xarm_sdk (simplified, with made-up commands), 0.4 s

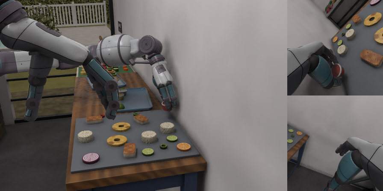R 582 -329 312, 1 0 -100, 100 0 1, 119, tips 21 -14 152, 30 130 154, 6 130 155. L 863 265 86, 25 4 -97, -17 99 0, 43, tips 22 -26 153, 34 -90 154, 9 -88 155. Camera 679 -805 496, 7 94 -33, 100 -9 -3
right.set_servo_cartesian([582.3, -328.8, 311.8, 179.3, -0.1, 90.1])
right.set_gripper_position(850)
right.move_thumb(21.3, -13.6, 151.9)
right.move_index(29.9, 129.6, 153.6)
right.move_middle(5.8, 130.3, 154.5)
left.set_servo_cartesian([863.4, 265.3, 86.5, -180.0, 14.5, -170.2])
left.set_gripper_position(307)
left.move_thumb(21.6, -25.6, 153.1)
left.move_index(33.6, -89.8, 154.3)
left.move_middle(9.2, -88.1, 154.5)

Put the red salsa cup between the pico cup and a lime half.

right.set_servo_cartesian([582.1, -329.0, 312.3, 179.3, -0.1, 90.1])
right.move_thumb(21.2, -13.5, 151.9)
right.move_index(30.0, 129.5, 153.6)
left.set_servo_cartesian([841.6, 290.0, 131.8, -180.0, 14.4, -164.3])
left.set_gripper_position(200)
left.move_thumb(21.7, -30.0, 152.6)
left.move_index(33.2, -87.3, 153.8)
left.move_middle(9.2, -85.6, 154.0)
